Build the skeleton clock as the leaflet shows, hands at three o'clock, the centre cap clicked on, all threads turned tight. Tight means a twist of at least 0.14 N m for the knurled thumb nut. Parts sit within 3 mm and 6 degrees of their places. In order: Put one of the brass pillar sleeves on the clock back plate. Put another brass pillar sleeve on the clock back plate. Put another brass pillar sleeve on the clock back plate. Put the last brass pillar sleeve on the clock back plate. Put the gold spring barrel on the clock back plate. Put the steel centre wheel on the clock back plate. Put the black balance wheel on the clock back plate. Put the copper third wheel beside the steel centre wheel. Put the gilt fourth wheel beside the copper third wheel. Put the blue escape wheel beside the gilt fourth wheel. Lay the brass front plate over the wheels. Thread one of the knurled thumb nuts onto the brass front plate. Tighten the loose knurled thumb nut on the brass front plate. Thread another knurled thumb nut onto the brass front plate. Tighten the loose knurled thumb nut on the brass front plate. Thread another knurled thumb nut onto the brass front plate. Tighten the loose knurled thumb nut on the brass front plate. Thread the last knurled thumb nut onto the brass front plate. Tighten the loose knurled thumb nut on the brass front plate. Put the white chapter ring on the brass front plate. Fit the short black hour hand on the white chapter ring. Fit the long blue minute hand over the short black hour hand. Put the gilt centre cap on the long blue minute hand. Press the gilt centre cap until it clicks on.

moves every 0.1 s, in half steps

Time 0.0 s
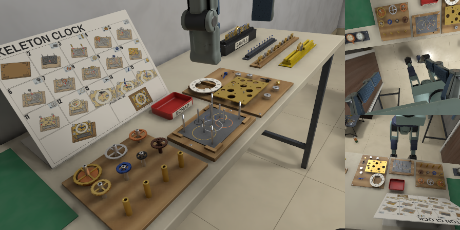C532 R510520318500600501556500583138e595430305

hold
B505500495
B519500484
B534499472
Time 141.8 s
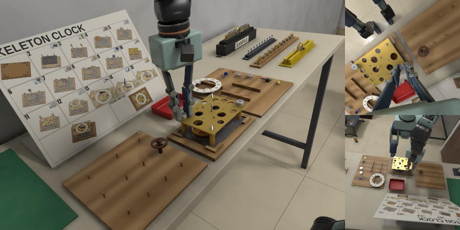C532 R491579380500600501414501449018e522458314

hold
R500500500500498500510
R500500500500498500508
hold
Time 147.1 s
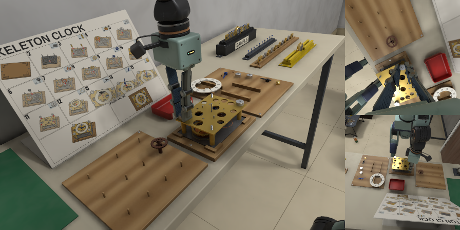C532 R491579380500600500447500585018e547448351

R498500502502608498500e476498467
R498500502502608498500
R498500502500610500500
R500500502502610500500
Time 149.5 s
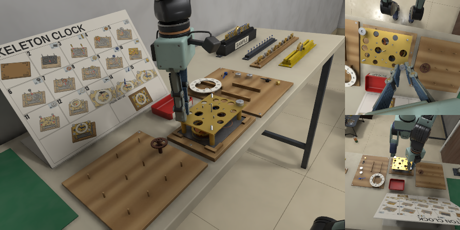C532 R491579380500600501472501404018e526454321

hold
hold
hold
R500490498
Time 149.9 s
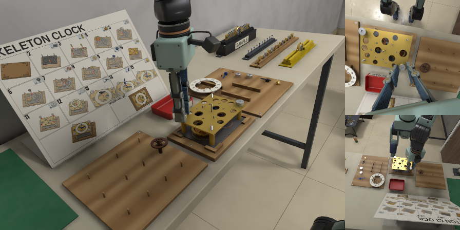C532 R491579380500600501472501404026e526454321

R503478504500494500505
R520476531500462500500
R539480561500430500500
R551492579500410500500
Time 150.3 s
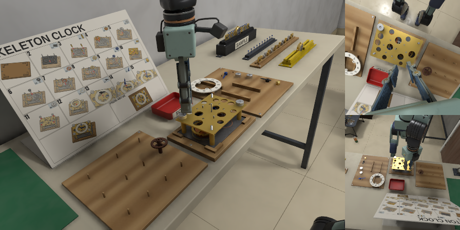C532 R496575387500600501500501400031e531451326

R554500583500402500500
R558504586500398498500
R558504588500396500500
R556508585500398500500
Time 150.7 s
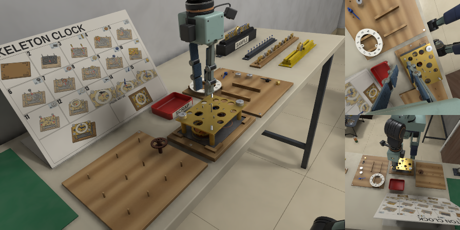C532 R507575403500600501562500421031e537450343

R556510583500398500500
R556510583500398500500
R558510586502398500500
R558512586502396500500
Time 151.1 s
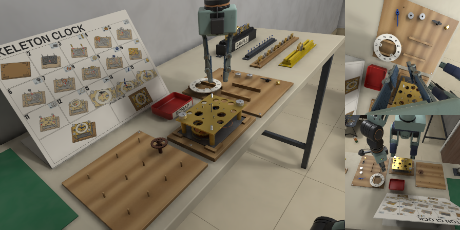C532 R521577425500600500600500497031e546453360

R556514583500398500500
R556516585500398500500
R556518585502398500500
R556520583502400500500
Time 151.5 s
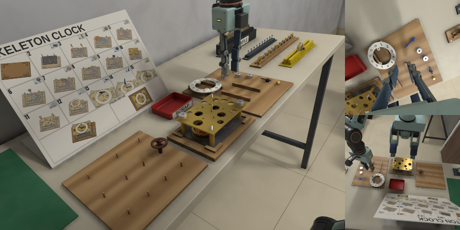C532 R533581443500600500574500567031e556460375

R553522579502406500500
R539526557500430500500
R524526537502454500500
R510516517502478500500
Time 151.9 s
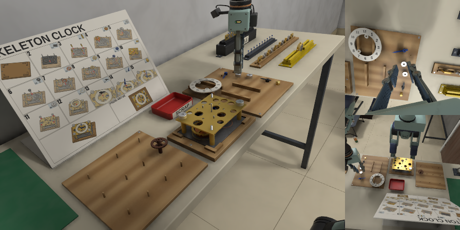C532 R542586457500600500528500596031e564468386

hold
hold
hold
R498516500500500500500
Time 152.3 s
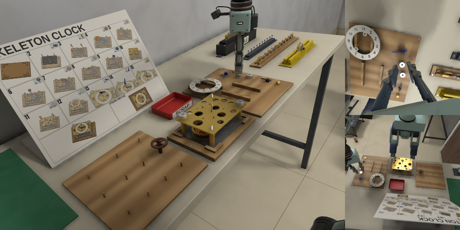C532 R542587457500600501526499597031e564469386

R496532500500498500483e487516506
R496526500
hold
hold
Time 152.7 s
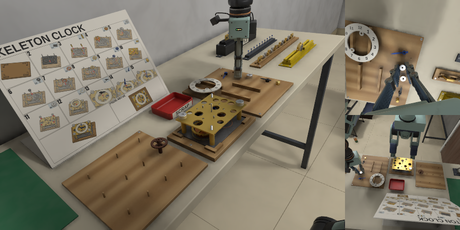C532 R542591457500600501525499597019e562471388

hold
R500500500500500500493
R500498500500500500504
R500484500
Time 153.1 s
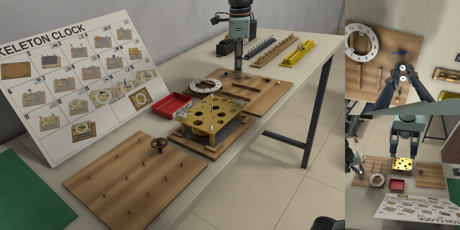C532 R542591457500600501525499597019e562471387

R499468496500496500500
R488460466500466500500
R474458434500434500500
R465462411500414498500
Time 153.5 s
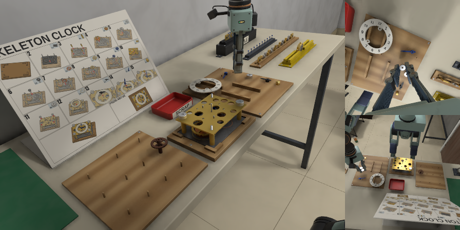C532 R539583450500600501499499600019e564463382

R464470403498404498500
R462478401498402500500
R462480399498400500500
R462480399498398500500
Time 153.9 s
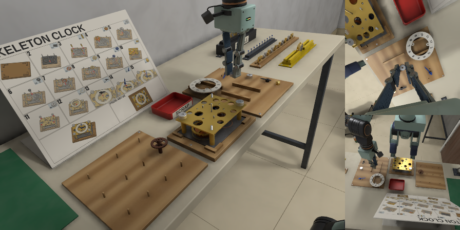C532 R531577428500600502431499573019e568451370

R460482400498398500500
R460486398498398500500
R462488401498400500500
R462488399498398500500
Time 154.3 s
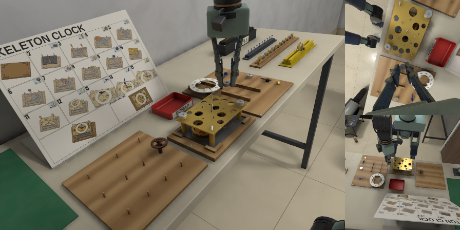C532 R522574406500600502400500503019e570444362

R462488399498398500500
R462490401498398500500
R460494398498398500500
R462500401498400500500
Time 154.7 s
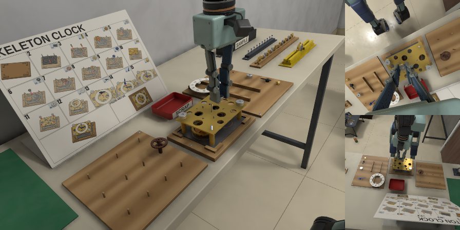C532 R513572383500600502427501432019e571441356

R463504405498404500500e503506512
R473512428498428500500e505518539
R484520454498452500500e504526547
R491516479498478502500e502518531
